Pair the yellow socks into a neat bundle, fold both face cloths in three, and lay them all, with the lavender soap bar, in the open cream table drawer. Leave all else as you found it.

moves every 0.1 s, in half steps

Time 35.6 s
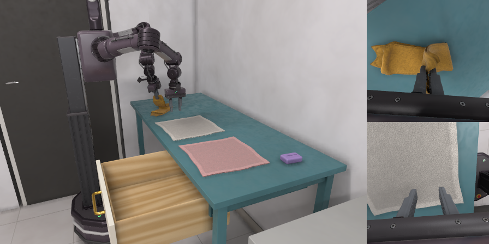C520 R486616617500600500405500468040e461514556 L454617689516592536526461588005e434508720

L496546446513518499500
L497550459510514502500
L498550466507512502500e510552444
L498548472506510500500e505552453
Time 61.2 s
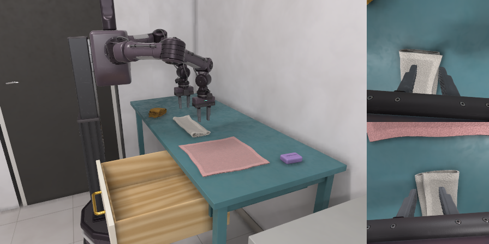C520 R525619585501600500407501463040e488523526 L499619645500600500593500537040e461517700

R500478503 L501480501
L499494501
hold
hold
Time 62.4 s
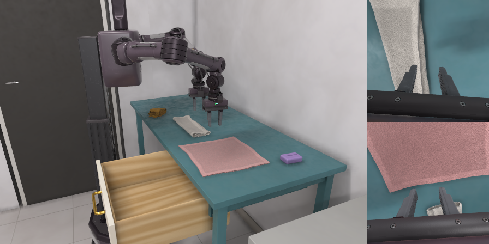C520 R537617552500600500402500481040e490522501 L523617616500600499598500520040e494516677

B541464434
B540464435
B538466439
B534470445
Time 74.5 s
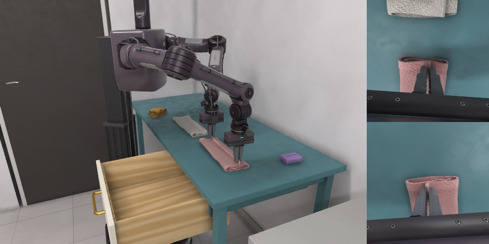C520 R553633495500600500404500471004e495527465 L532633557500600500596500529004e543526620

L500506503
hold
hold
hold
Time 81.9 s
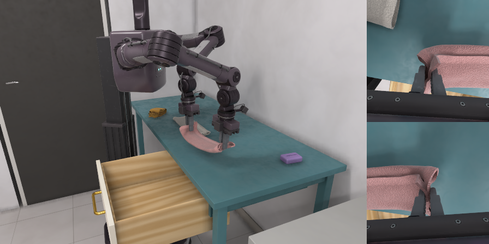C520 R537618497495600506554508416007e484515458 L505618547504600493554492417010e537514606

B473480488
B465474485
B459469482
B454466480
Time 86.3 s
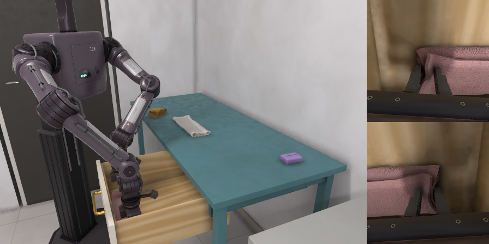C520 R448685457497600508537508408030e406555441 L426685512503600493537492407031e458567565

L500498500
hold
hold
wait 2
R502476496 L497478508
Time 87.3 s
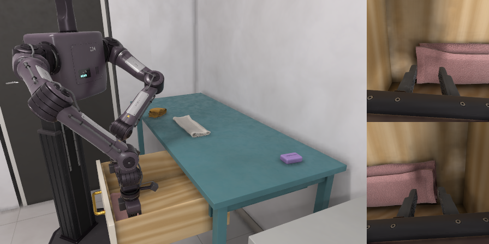C520 R449673455497600507537508407039e403547436 L425673515503600492537492407040e464562568

R501406499 L498408507e528454506
R500394500 L497394503e528446504
R499386501 L499386501e527446505
R497382503 L500384503e523442501
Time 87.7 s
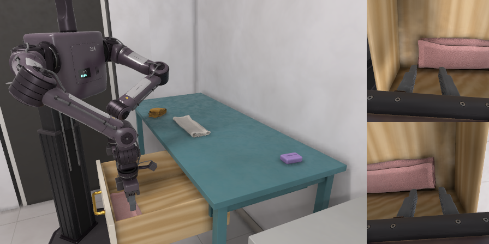C520 R449650454497600507537508407039e397533429 L425650515503600492537492407040e470551570

R498384504 L500386503e520426492
R500392503 L499392501e515400481
R499404501 L497404503e508386479
R497426503 L497426503e500408486
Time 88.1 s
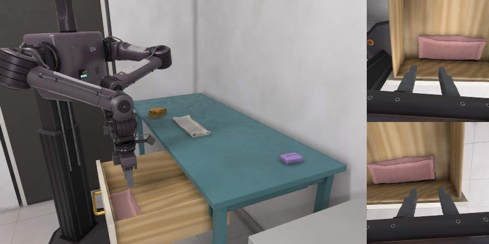C520 R449629454498600507537508407039e390522425 L425629515503600492537492407040e473530566

R498450504 L497450503
R500474503 L500476503
hold
hold
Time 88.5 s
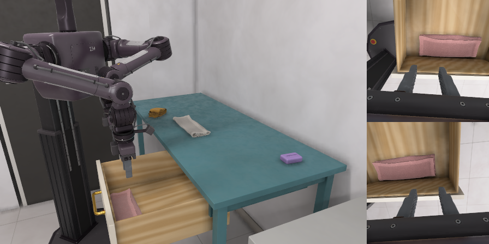C520 R449619454497600507537508407039e389519425 L425619515503600493537492407040e473524566

hold
hold
hold
B502502504
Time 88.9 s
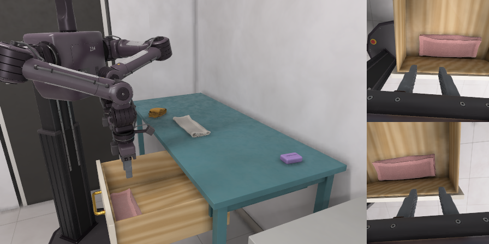C520 R449620454497600508537508407039e389519425 L425620515503600493537492407040e473524566

B506510516
B512520533
B518529548
B522536559
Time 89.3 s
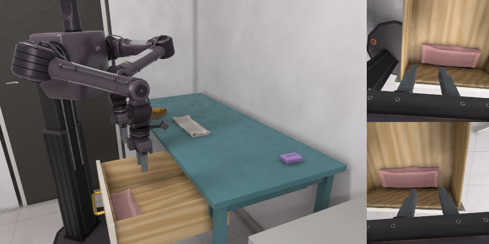C520 R465620467497600508545508411039e409519433 L435620525504600493545492411040e479524582

B524539564
B524539563
B521535558
B517529548
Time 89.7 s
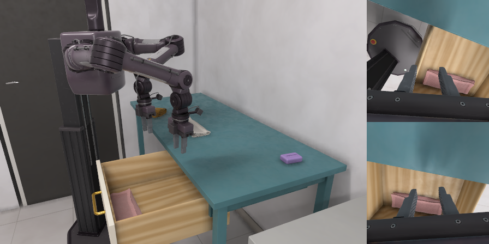C520 R497620501495600506562508422039e446519455 L456620553504600493562492422040e487524615

B512520534
L494498497 B506510517
hold
hold
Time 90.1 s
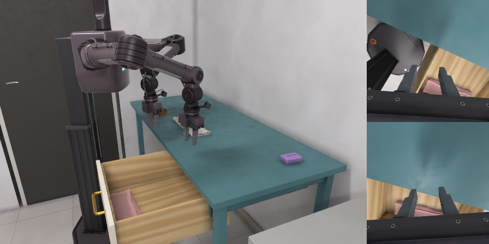C520 R505619514494600505567508426039e458519465 L461620563505600494567492426040e488524626

hold
hold
hold
hold
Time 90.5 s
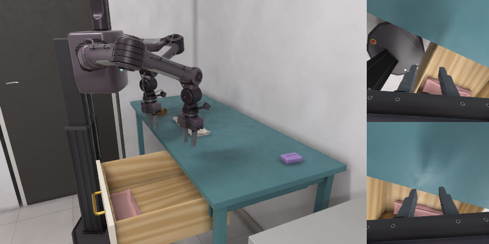C520 R504620512495600506567508426039e458519464 L460620561505600494567492426040e488524626

hold
hold
R498498504500500500510 L498498504500500500510
R505500531500504500500 L509500527500502500500
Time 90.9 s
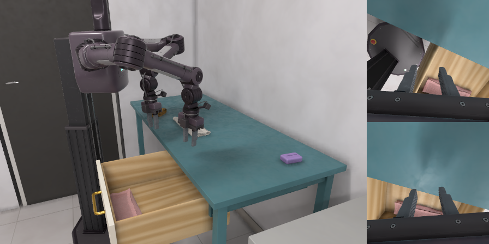C520 R504620513494600506567508426039e458519465 L461619562505600494567492426040e488524627

R513502565500510500500 L520502556499506499500
R522502598501514501500 L532502583497510500500
R527502618501516501500 L539502601497512500500
R528504628503518500500 L541504610499512499500e473484628
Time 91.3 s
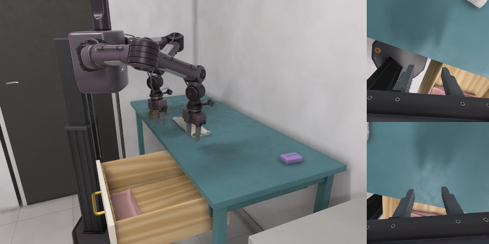C520 R509620532494600507559509420049e469521476 L468620578505600492561491422050e487522647

R527504629503518500500 L541504613499514499500e457480629
R527504627503518500500 L543502611499514499500
R527504627503518500500 L543502611499514499500
R527504621503518500500 L543502614499514499500
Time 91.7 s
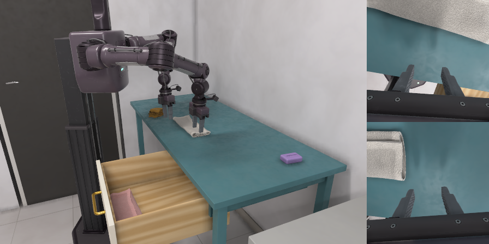C520 R516622561494599510547511412049e480526498 L478621604505599491553489416050e474519676

R524502612503516500500 L544502613499512499500
R518502585503512500500 L544504613499512499500e409516584
R511500555503508500500 L544504610500514497500
R505498526 L540502603500514497500e425516549
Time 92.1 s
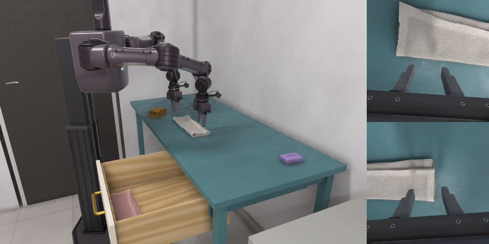C520 R520623581495599512538513408049e483529516 L488622629505599488544487411050e453521696

R500498503501502499500 L536500590500512500500e440520535
R499500496e500496506 L527500569500508500500e460512519
Re503494509 L517500547501506499500
L509498524
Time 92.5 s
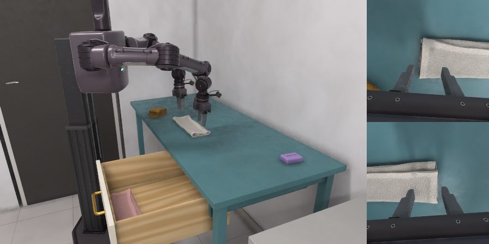C520 R521623582495599512537513408049e483528517 L494623645505599488537487408050e443523702

L501500507
hold
hold
hold
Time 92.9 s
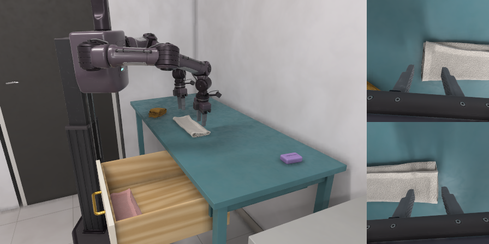C520 R521623582495599512537513408049e483528517 L495623647505599488537487408050e443523702

hold
R499498496 L497498497
L497498494
R499498496
hold
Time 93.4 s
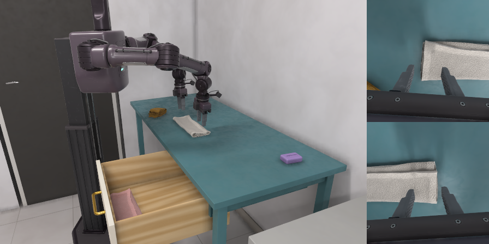C520 R521623582495599512537513408049e483528517 L495623646505599488537487408050e443523702

hold
hold
R494522494500502500500 L497522494500502500500
R492544491 L500544489
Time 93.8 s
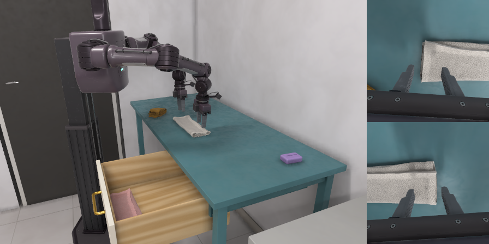C520 R520626581495599512536513408049e483529516 L495626645505599488536487408050e444524701

R492554491500502500500 L503554489500502500500
R493554493500502500500 L503552489499504499500
R494548494500502500500 L500544494
R496534498500502500460 L499532496501500499460
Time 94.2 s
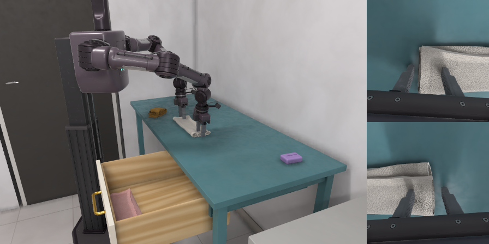C520 R520638580495599512535513407049e482536518 L496637644505599487535487407050e449527699

R493514507501500499460 L500516489500500500460e513516493
R491502514501500499460 L503502483500500500460
R490500518500500500460 L505498479
R491500514499500501490 L506498478
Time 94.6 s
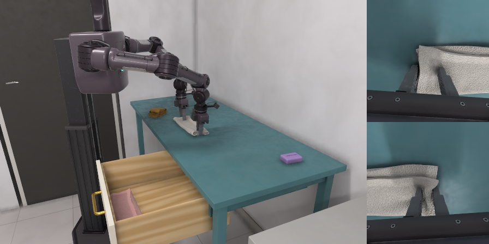C520 R518638584495599513535514407013e482538519 L497638640505599487535486407031e452529697

R494500506497500500491 L502500487501500501490
R496502501499500499494 L497500497501500501490
R496504501500500500493 L497502503500500500494
R496502501500500500490 L497502503500500500494
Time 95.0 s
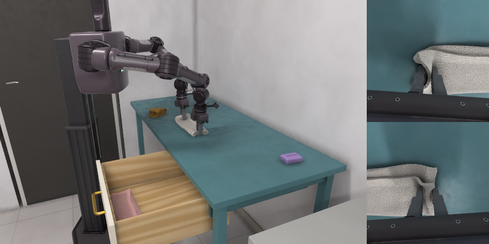C520 R518638585495599513535513407011e482538521 L497638639505599487534486407010e453529696

R496502498500500500492 L496502501501500501494
L496502501501500501495
R497502497500500500494 L496502501501500501495
R497502497500500500493 L496502501501498501495
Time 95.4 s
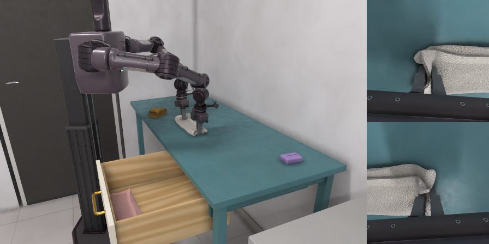C520 R518638585495599513535514407008e482538521 L497638639505599487535486407010e453529696

hold
hold
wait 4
R496476487 L493474490
R494448473 L489448477
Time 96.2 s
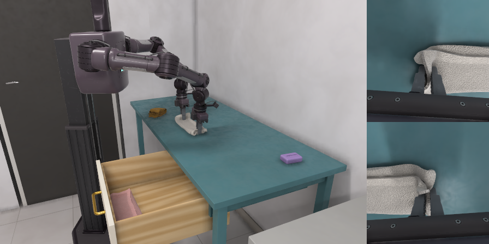C520 R518637585495599513535514408008e482536519 L497637639504599487535487407010e453529696

R490432457499498499500 L485432459501498499500
R486430444499496499500 L479430443501496499500
R485444432499494499500 L473444429501494501500
R483464422499494501500 L471464417501494501500
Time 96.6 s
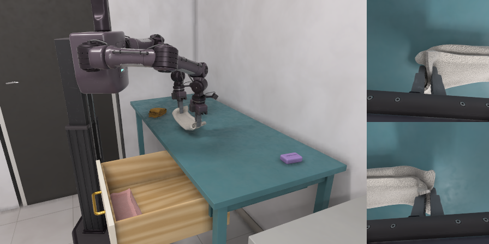C520 R515622573496599512538512408007e481528505 L493622627505599488538487408010e456525694

R484480416499494501500e485474435 L471480412501494501500
R482490415499494499500e478480433 L472490410501494501500
R482494415499492499500 L470492410501494501500
R479496415499492501500 L467494410501494501500
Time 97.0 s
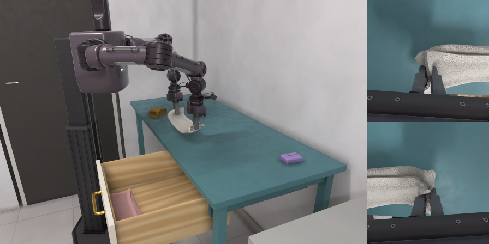C520 R512619554496599510543511410007e476524489 L487619607504599490542489410010e470524681

R482492415497494500500 L468494409500492500500
R481496413497494500500 L468496409500492500500e556504411
R481496416499494499500 L470496410501492501500e550502405
R481498416499494499500 L471498412503492500500e541506398
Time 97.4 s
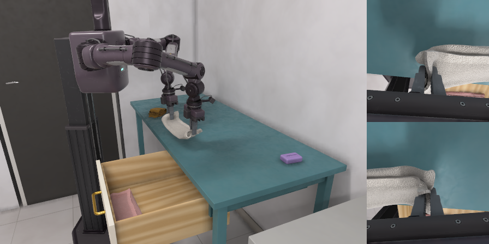C520 R508618535496599509547510412007e468521475 L480618587504600491547490412010e483525661

R481500416497494500500 L470498410500494500500e532504400
R482498418497494500500 L470498410500494500500e524488392
R481496419499492499500 L470498413501492501500e515490394
R482498420499492499500 L471498417501492501500e507502403
